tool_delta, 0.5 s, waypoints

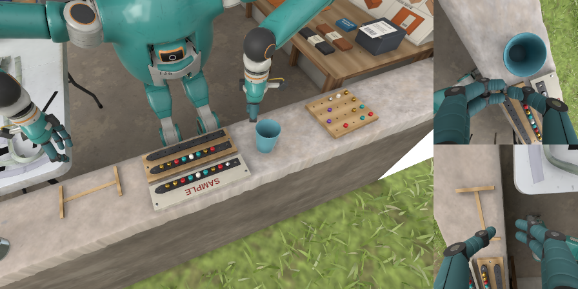R -462 556 380, 1 100 1, -35 -1 94, 33, tips 0 -25 145, 12 24 146, -12 24 147. L 79 558 494, 1 100 1, -10 1 -99, 2, tips 0 10 129, 12 -9 131, -12 -8 130. Base. Camera 679, -4 82 57, 100 5 0

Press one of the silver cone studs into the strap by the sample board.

R500499500500500500501t500499500i500499500m500500500 L424544544500499500498t500498499i500502499m500500500 B499500500
